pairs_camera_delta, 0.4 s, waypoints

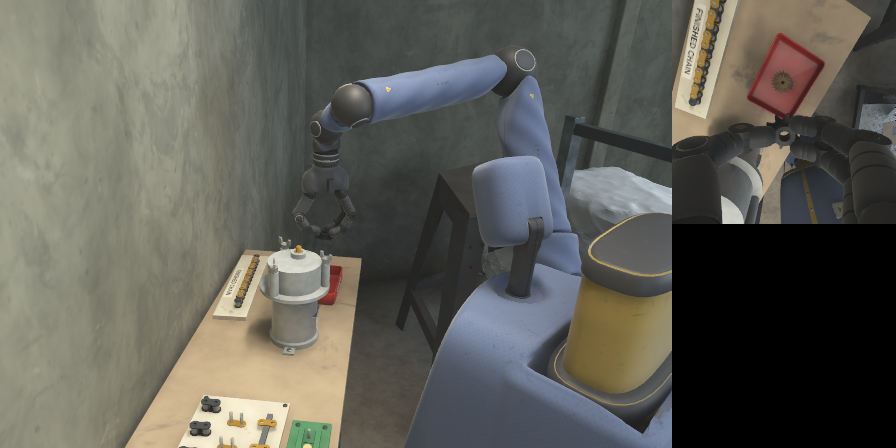R -29 24 1296, -3 92 39, 95 -9 29, 14, tips 0 -20 158, 15 14 160, -15 18 161. Base. Camera 695, 4 -92 -38

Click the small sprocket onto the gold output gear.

position x=-37 y=-20 z=-126 rotation rx=-0.2 ry=-6.6 rz=-2.7 grip=-14 thumb thumb_x=+0 thumb_y=+8 thumb_z=-4 index index_x=+0 index_y=-8 index_z=-5 middle middle_x=+0 middle_y=-9 middle_z=-4 | base forward=+0 left=+0 turn_left=+0.0
